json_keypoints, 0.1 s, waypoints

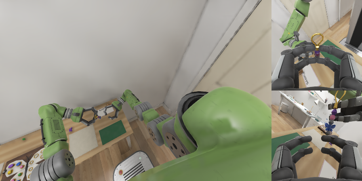R 478 7 114, -36 92 -13, 74 37 55, 22, tips 18 -19 131, 18 19 131, -18 19 130, -18 -19 131. L 463 58 202, -33 -78 -52, -72 57 -39, 6, tips 18 12 131, 18 -10 131, -18 -6 129, -18 6 129. Base. Camera 101 -38 795, 56 -32 -76, -50 -87 0
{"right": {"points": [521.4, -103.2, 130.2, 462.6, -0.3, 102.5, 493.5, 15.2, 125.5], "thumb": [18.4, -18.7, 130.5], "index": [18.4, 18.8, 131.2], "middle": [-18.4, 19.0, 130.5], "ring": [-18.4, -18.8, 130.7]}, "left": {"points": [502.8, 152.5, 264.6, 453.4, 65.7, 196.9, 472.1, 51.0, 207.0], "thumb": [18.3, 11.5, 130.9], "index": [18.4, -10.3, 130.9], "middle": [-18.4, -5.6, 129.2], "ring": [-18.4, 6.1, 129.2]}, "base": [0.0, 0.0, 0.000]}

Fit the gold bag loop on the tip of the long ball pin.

{"right": {"points": [522.1, -108.0, 134.8, 477.0, 0.5, 102.5, 494.3, 10.6, 139.6], "index": [18.4, 18.5, 131.1], "middle": [-18.4, 18.3, 130.5], "ring": [-18.4, -18.2, 130.6]}, "left": {"points": [503.5, 153.4, 265.7, 465.1, 70.6, 187.1, 473.5, 57.3, 199.6], "thumb": [18.3, 2.0, 125.1], "index": [18.4, 4.0, 121.9], "middle": [-18.4, 5.4, 121.6], "ring": [-18.4, -5.0, 121.6]}, "base": [0.2, 0.0, 0.000]}
